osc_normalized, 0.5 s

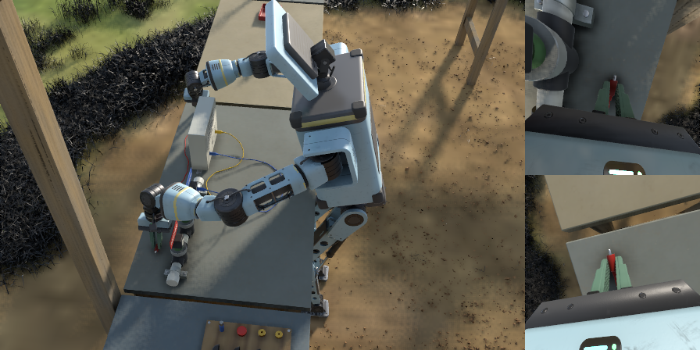R 610 -424 19, 1 -31 -95, -100 0 -1, 12. L 612 382 27, 0 31 -95, 100 0 0, 12. Base. Camera 137 1418 1540, 6 -69 -73, -99 -10 1

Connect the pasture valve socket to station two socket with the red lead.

[0.002, 0.002, 0.655, 0.000, 0.000, 0.000, 0.99, -0.003, 0.011, 0.655, 0.000, 0.000, 0.000, 0.99, 0.000, 0.000, 0.000]
